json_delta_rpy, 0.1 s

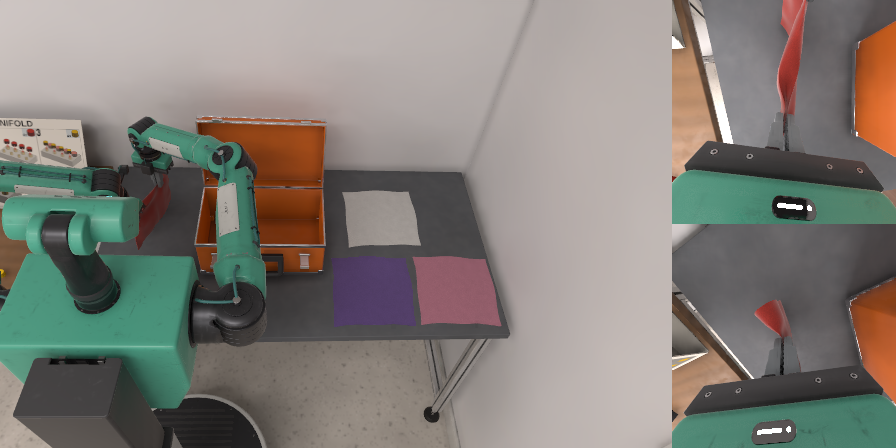R 695 86 146, 0 1 -100, -26 -97 -1, 2. L 538 127 145, 25 -8 -97, -26 -96 1, 4. Base. Camera -436 -363 1329, 64 -8 -77, -3 -100 8

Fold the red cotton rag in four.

{"right": {"position": {"x": -1.4, "y": -1.6, "z": 1.5}, "rotation": {"roll": 0.2, "pitch": 0.1, "yaw": -3.4}, "grip": 0.00}, "left": {"position": {"x": 2.8, "y": 7.7, "z": 0.4}, "rotation": {"roll": 0.4, "pitch": 0.4, "yaw": -3.4}, "grip": 0.06}}
